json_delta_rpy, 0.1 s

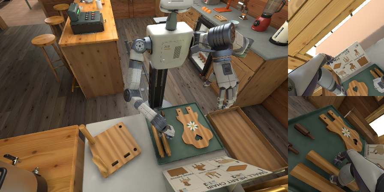R 548 -155 33, 5 -21 -98, 0 98 -21, 36, tips 15 21 124, 23 72 126, 6 72 125, -10 40 66, -21 39 59. L 624 -30 501, 0 0 -100, -100 0 0, 96, tips 15 12 123, 21 -106 124, 4 -106 125, -13 -107 122, -28 -104 102. Base. Camera 913 -380 916, -64 14 -76, 22 97 -1

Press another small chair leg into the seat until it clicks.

{"right": {"position": {"x": 0.0, "y": -1.5, "z": -2.6}, "grip": 0.37}}
